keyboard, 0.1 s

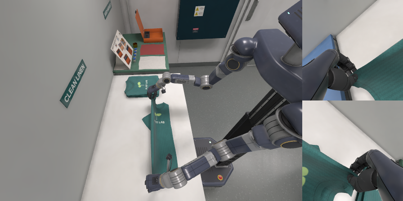R -32 896 747, 0 100 0, -100 0 0, 0, tips 17 44 122, 21 60 126, 4 58 125, -12 54 122, -28 55 110. L -30 897 124, 0 100 0, 100 0 -1, 0, tips 16 -45 122, 21 -60 125, 4 -58 125, -13 -53 122, -28 -55 109. Base. Camera 1030, -4 78 62, 100 5 0

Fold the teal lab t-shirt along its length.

L> f1
